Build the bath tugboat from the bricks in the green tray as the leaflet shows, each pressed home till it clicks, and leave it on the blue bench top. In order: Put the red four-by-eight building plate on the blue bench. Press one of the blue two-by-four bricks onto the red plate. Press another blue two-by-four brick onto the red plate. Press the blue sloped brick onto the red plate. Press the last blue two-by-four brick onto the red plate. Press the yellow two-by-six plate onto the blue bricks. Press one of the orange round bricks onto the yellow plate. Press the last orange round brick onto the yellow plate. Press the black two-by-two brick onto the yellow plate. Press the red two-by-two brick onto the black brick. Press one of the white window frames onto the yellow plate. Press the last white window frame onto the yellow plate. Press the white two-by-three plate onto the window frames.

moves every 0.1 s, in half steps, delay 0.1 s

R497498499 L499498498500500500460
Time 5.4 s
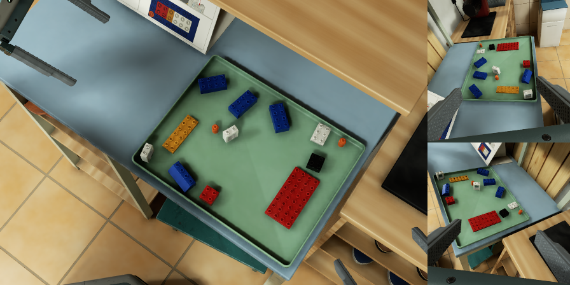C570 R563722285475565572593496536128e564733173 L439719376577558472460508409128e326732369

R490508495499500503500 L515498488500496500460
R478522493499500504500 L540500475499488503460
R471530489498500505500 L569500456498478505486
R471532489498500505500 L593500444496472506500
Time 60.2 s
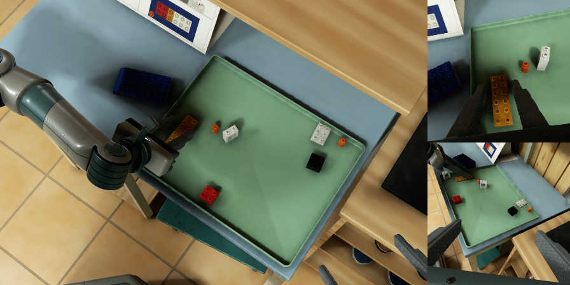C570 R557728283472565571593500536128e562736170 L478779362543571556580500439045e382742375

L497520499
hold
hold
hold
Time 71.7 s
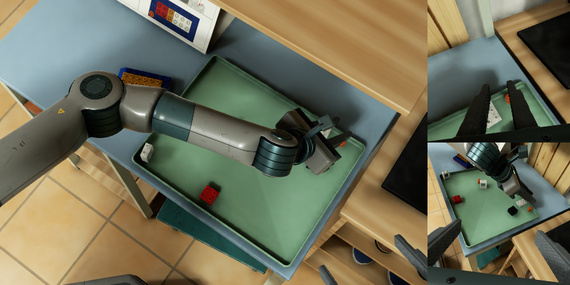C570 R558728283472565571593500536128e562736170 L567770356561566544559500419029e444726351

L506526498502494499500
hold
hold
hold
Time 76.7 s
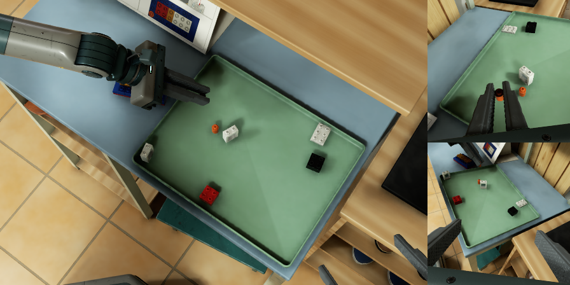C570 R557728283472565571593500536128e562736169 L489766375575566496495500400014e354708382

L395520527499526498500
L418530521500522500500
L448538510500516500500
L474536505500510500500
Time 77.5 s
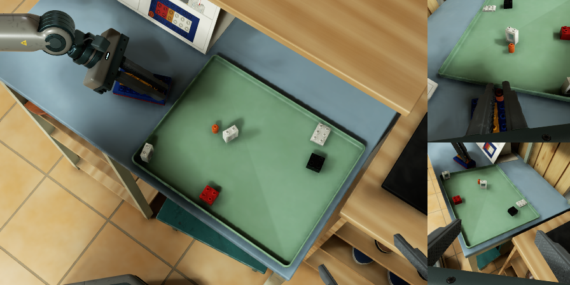C570 R557728283472565571593500536128e562736170 L467774381573565481475500403014e336713377

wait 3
L499498498
hold
hold
L501500497
L501504497
hold
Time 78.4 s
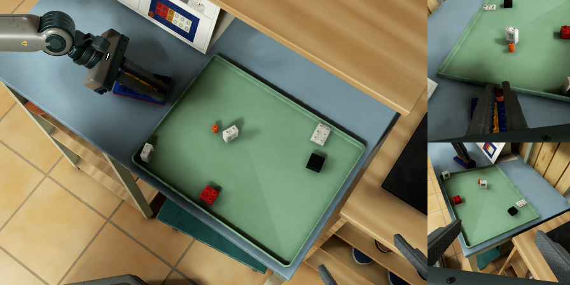C570 R557728283472565571593500536128e562736170 L467774381573565481475500403014e336713377

L497504499
L497504499
L497506499
hold
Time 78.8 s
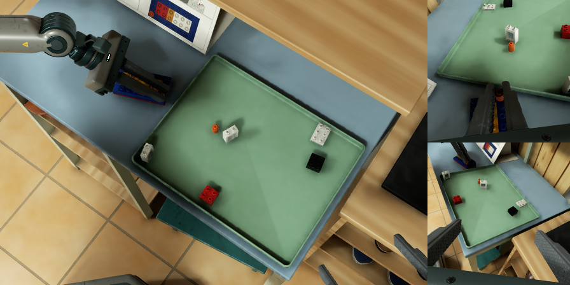C570 R557728283472565571593500536128e562736170 L468775380573565481475500403014e336713377

hold
hold
L499506498
L499508498
L499512498
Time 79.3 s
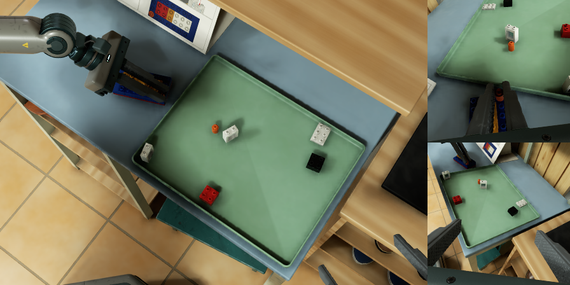C570 R557728283472565571593500536128e562736170 L468776380573565481475500403014e336714377

L499510498
L497510499501500502500
hold
L497506499
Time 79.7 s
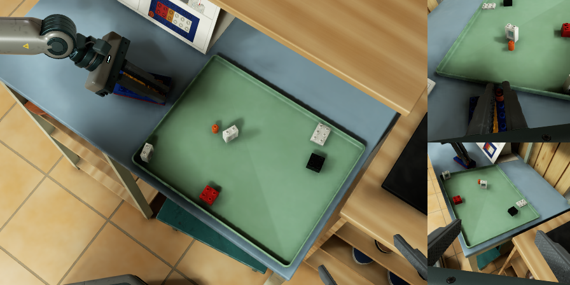C570 R557728283472565571593500536128e562736170 L468776380574565481475500403014e336714377

L497502499
hold
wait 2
L497498499500500500500
hold
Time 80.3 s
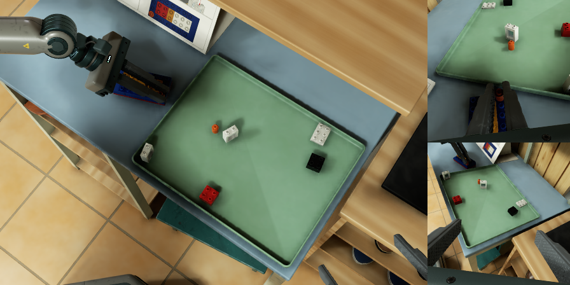C570 R557728283472565571593500536128e562736170 L468776380573565481475500403014e336714377

hold
hold
L497498499500500500510
L499498498500500500506
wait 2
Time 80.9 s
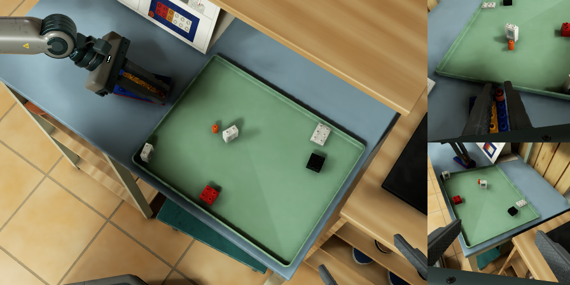C570 R557728283472565571593500536128e562736170 L467776380573566481475500403020e336714377

L497488499
L497462499500502500500
L510442492500506500500
L539436473501516502500
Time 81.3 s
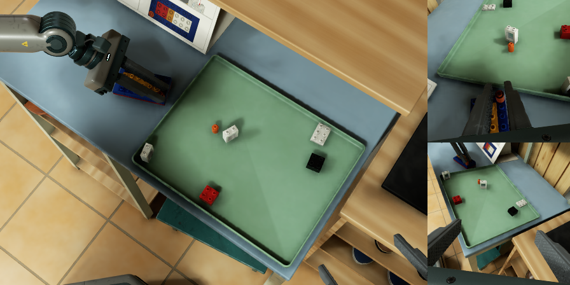C570 R557728283472565571593500536128e562736170 L467773380573566481475500403020e336713377

L572448453501524502500
L595470439501530502500
L604494433501532504500e628506525
L604508433501532502500e634514518
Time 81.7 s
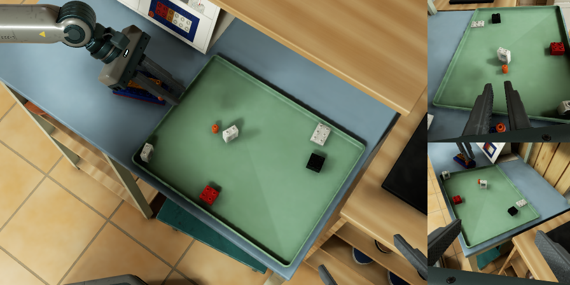C570 R557728283472565571593500536128e562736170 L480766373569567471462500408020e346711380

L593518439501530502500
L577530449503526501500
L556538461503520501500
L532542476502514499500
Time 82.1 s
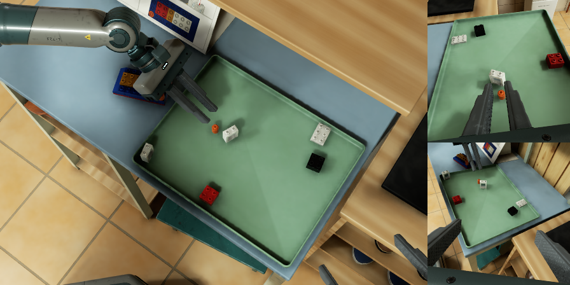C570 R558728283472565571593500536128e562736169 L495770363562568460446500416020e367714383

L512536487500510500500
L502520495
L499508498
hold
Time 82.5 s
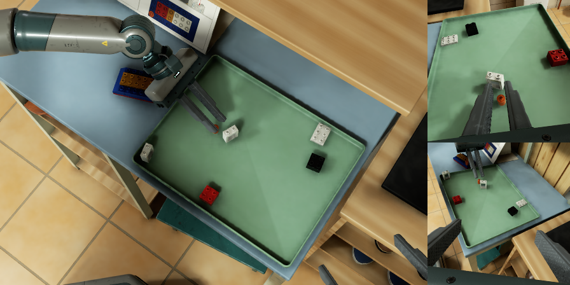C570 R557728283472565571593500536128e562736169 L498775361559568457441500419020e374718382

hold
hold
L496514499500500500509
L496528499
L494536500
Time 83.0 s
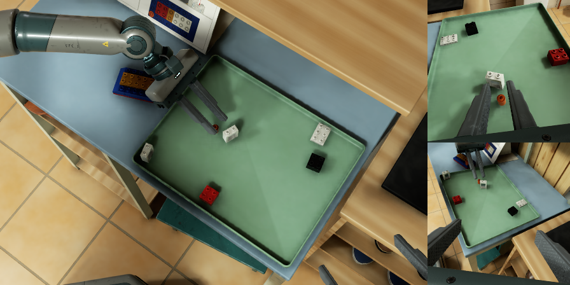C570 R557728283472565571593500536128e562736169 L498777361559568457441500419029e374719382

L496532501
L496520501
hold
hold
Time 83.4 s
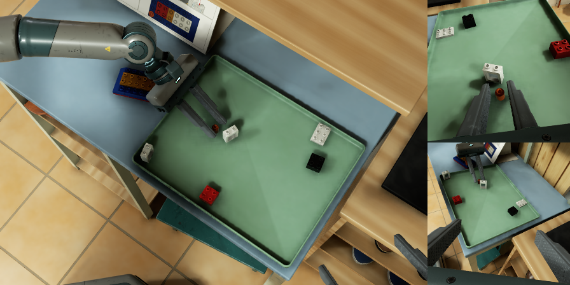C570 R557728283472565571593500536128e562736169 L498782361559568457441499419029e374722381

hold
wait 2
L497498499500500500471
hold
hold
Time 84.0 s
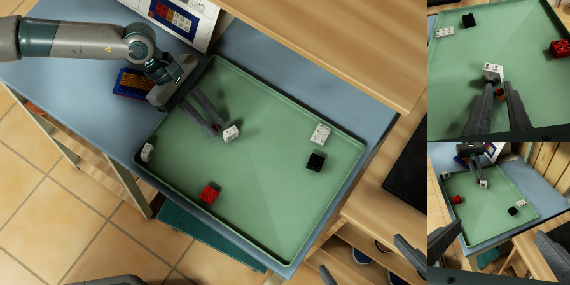C570 R557728283472565571593500536128e562736169 L498782361559568457441500419014e374722381

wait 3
L497486499
L497462499
L492434507502496499500
L481412519502490499500e474446509
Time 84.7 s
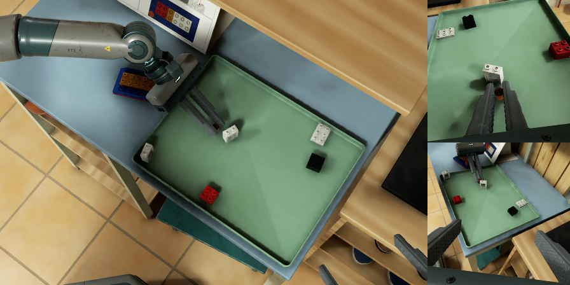C570 R557728283472565571593500536128e562736169 L498780361559568457441499419014e374721382

L461416539500484500500e450448507
L438438564498478501500e425456503
L419466584497474499500
L409486596499470498500
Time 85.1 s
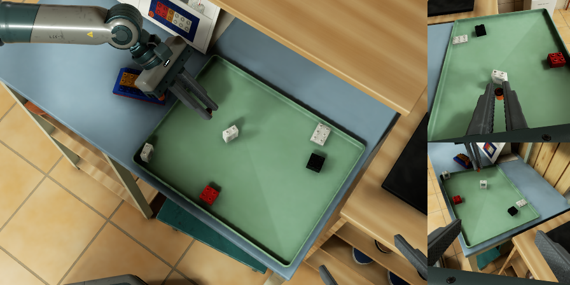C570 R558728283472565571593500536128e562736169 L493767367562569462448500415014e366712383

L409500596500470500500
L414510592500472500500
L426520579500476500500
L442532563500478500500
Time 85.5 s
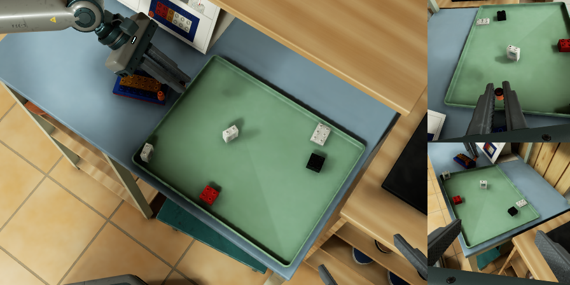C570 R557728283472565571593500536128e562736169 L478766383568568473463500407014e350711381

L460540542500484500500
L478540523501488502500
L490530508
L496516501
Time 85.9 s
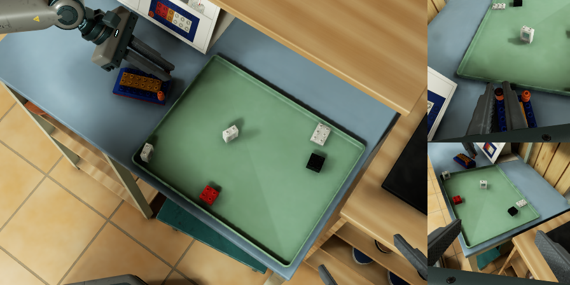C570 R557728283472565571593500536128e562736169 L470772392571568480473499404014e343713379

hold
hold
hold
L497500499
L497502499
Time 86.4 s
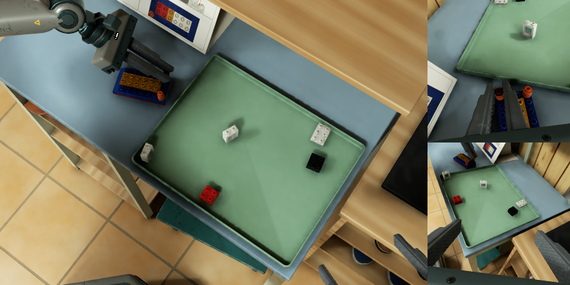C570 R557728283472565571593500536128e562736170 L470774392570569481475500403014e342714379

L497504499
L497504499
L499504498
L499506498
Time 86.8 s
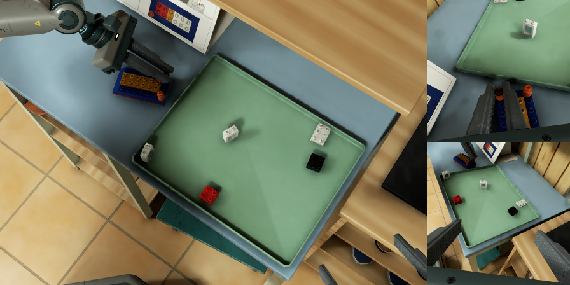C570 R557728283472565571593500536128e562736170 L470775392570569481475499403014e342714379

hold
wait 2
L497504499
L497508499
L497512499
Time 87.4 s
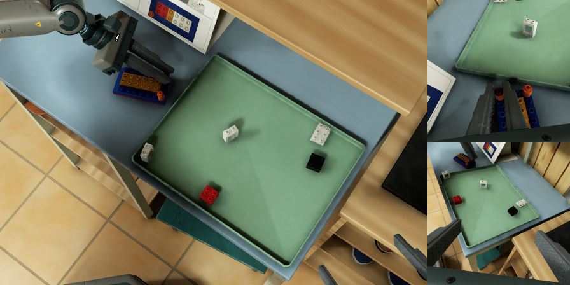C570 R557728283472565571593500536128e562736170 L470776392571568481475500403014e343715379

L497514499
hold
hold
L497506499
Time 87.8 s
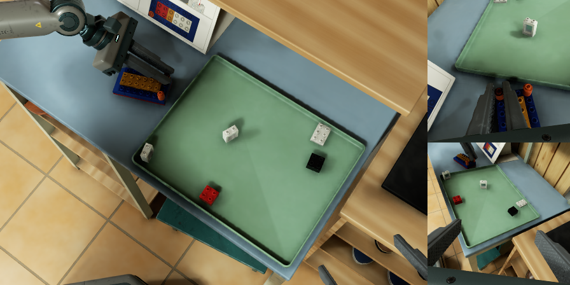C570 R557728283472565571593500536128e562736170 L470777392571568481475500403014e343716379

L497502499
hold
L497502499500500500500
hold
hold
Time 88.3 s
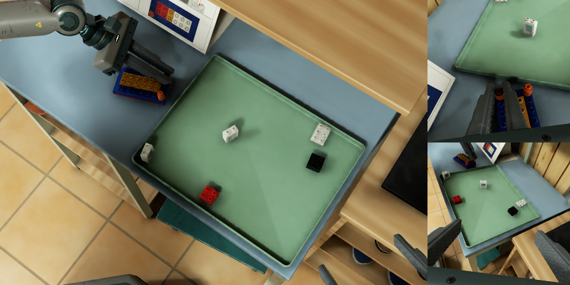C570 R557728283472565571593500536128e562736170 L470777392571568481475500403014e343716379

hold
L497502499500500500531
Le505492502
hold
hold
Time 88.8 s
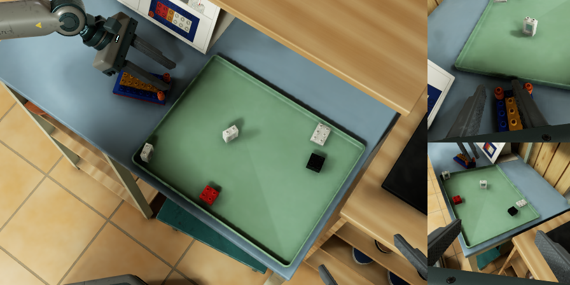C570 R557728283472565571593500536128e562736170 L470777392571568481475499403045e342715379

L499480496
L499452498
L519432487500502500500
L550430467500504500500
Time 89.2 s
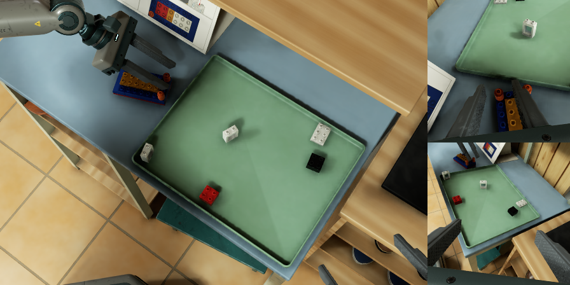C570 R557728283472565571593500536128e562736169 L470774392571568481475499403045e342713379

L582448445500506500500
L604472433500506500500
L612490428499506498500
L614498428501506497500
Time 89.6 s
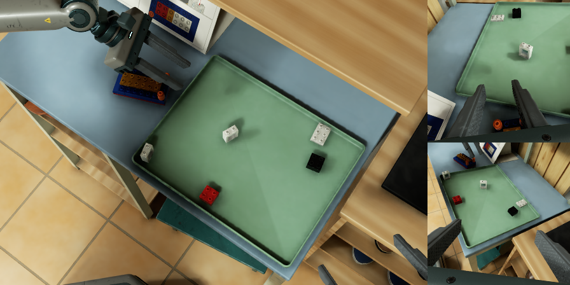C570 R557728283472565571593500536128e562736169 L482765385570568479472499404045e351709382

L614500428501506497500e615500508
L616502427501508497500e618500503
L614502428499508498500e620500498
L614504426499506498500e618502492
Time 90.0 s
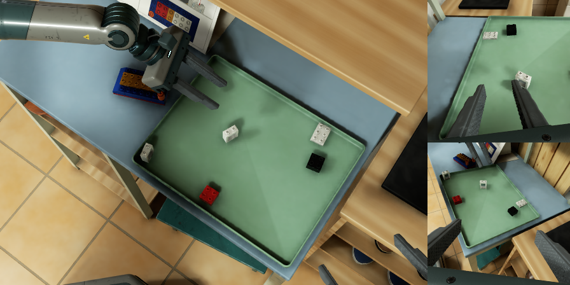C570 R557728283472565571593500536128e562736169 L502765373570567476468500405045e370709383

L614504428499506498500e618504486
L614502426501506497500
L614502428501506497500
L614502428501506497500
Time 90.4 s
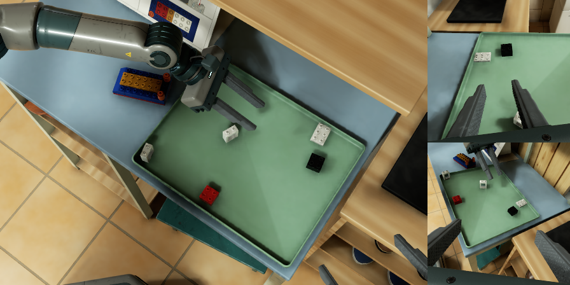C570 R557728283472565571593500536128e562736169 L522767361569567473464499407045e390709381

L612506428499506498500
L609508430499506498500
L596514436499506498500
L583522447
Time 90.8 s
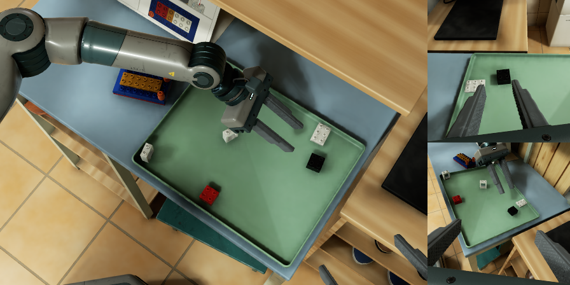C570 R558728283472565571593500536128e562736169 L541768349568567470460499408045e411711375

L561530462501502497500
L536536475501502497500
L515530488
hold
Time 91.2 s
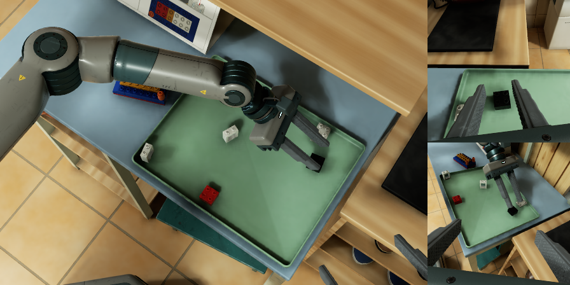C570 R558728283472565571593500536128e562736169 L554773341568566468458500409045e423716369

L499506498
hold
hold
hold
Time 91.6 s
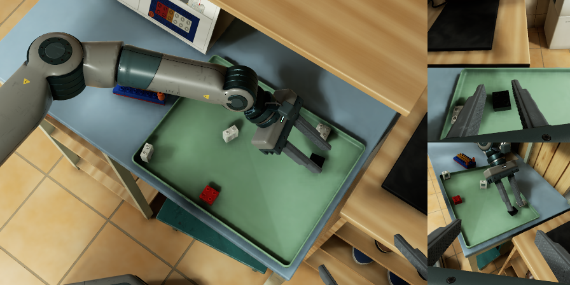C570 R557728283472565571593500536128e562736169 L554775341568566468458500409045e424718368

hold
hold
L494496500
hold
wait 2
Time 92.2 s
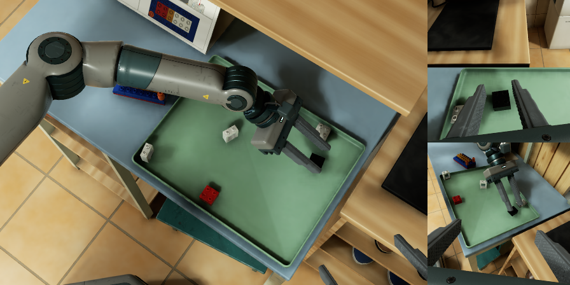C570 R557728283472565571593500536128e562736169 L554775341568566468458500409045e424718368

hold
L496514499
L496528499
L496536499
L496530499
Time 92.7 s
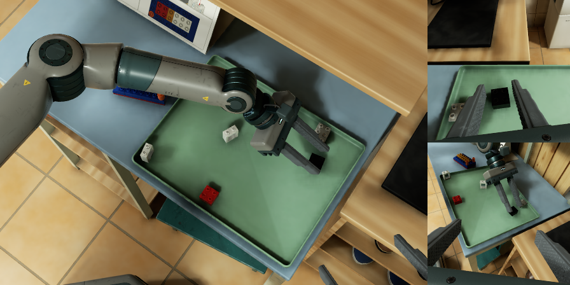C570 R557728283472565571593500536128e562736169 L554778341568566468458500409045e423719368

L496520499
hold
hold
L497496499500502500500
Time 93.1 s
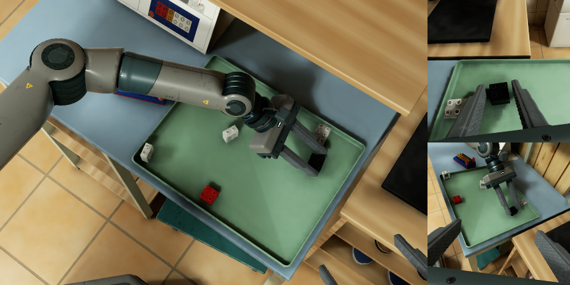C570 R557728283472565571593500536128e562736169 L554782341568566468458500409045e423722367

hold
hold
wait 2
L497498499499500498460
L497498499499500498460
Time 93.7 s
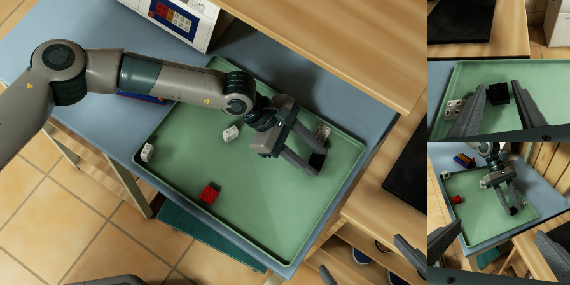C570 R557728283472565571593500536128e562736169 L554782341568566468457500410045e424722367

L498498501500500500460
L498498501500500500490
L497498499500500500490
L497498499500500500490
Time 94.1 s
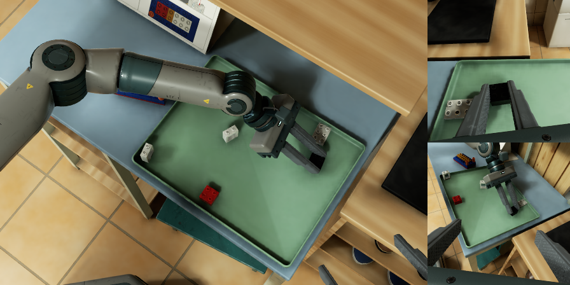C570 R557728283472565571593500536128e562736169 L554782341568566467457500410030e424723367

L496484499500496500500
L496460501500490500500e499460509
L490438508500482500500e490428519
L476426517500472500500e482400526
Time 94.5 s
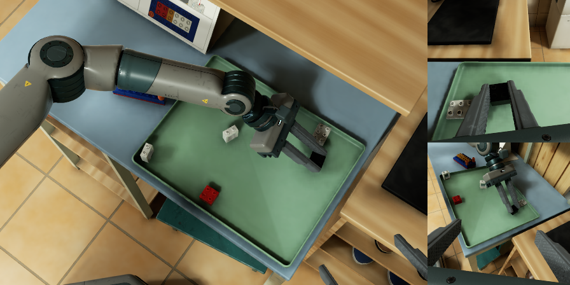C570 R558728283472565571593500536128e562736169 L554779341569566470460500408030e423720368

L460430525500464500500e468400528
L439446532500460500500e447428531
L426462537498458501500e433470532
L416478545498456501500
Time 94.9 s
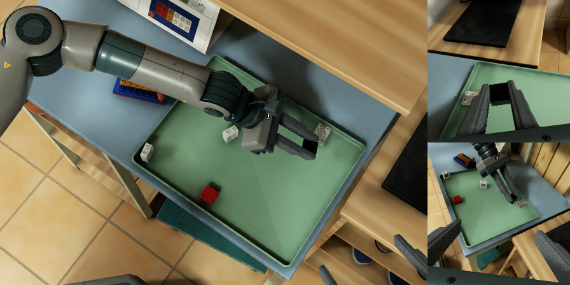C570 R557728283472565571593500536128e562736169 L547768346574566485480501402030e417704373

L412486550500454500500
L409490554500452500500
L405494555500450500500e429532521
L405494555499450498500e432530518
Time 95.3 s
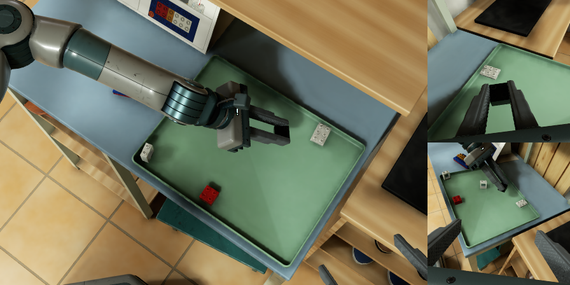C570 R557728283472565571593500536128e562736169 L532766354575566505506500400030e404707378

L404496553499450498500e441530513
L402496554500452500500e446528509
L402496552500452500500e451522507
L400498553501450502500e458516507
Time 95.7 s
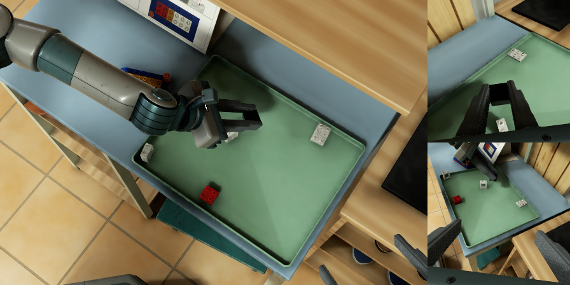C570 R557728283472565571593500536128e562736169 L516765363571566526534500406030e392712381

L399498551501450502500e463514504
L399498551501450502500e470502504
L397500551501452502500e472492504
L397500551501452502500e473494503
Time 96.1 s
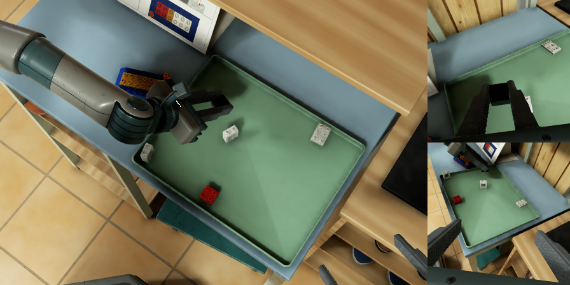C570 R557728283472565571593500536128e562736169 L499765372561566545560500420030e385714382

L395500552501452502500e470494504
L395500550501450502500e473502503
L395500550501450502500e473502503
L396504548501450502500
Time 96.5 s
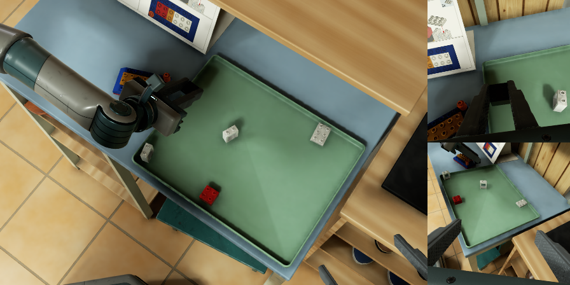C570 R557728283472565571593500536128e562736169 L482765381546565560580500439030e379713383

L398508547501450502500
L406520540499454503500
L419530535499458503500
L444538522499470503500e499524496
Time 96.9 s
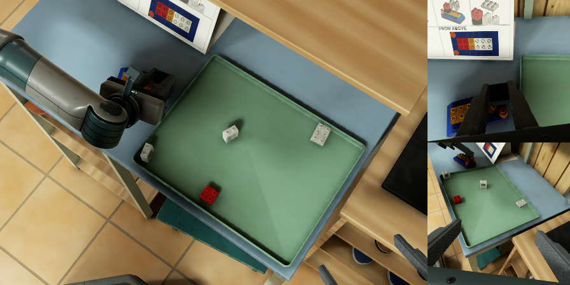C570 R557728283472565571593500536128e562736169 L466767388528566570593500464030e374715383

L468536511501480502500e508518497
L486524503e509514497
Le506510498
hold
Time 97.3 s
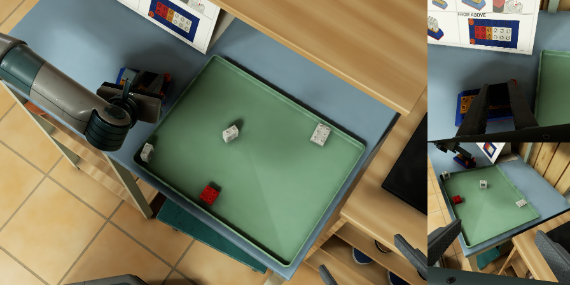C570 R558728283472565571593500536128e562736169 L461772390519566573597501475030e374718382

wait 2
L498500501
hold
L500502500499498498500e506496500
L502502499e511490500
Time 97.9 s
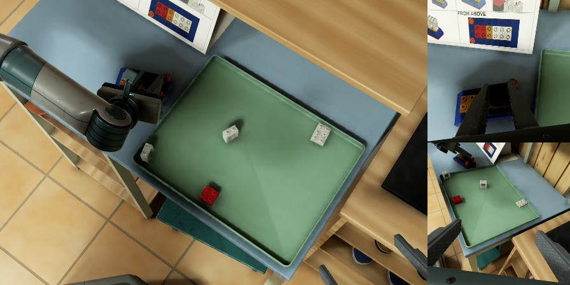C570 R557728283472565571593500536128e562736169 L461773391519566573597501475030e374719382

L504502499e511486502
L502500499500500500500
L499500498
L497502499e504490501
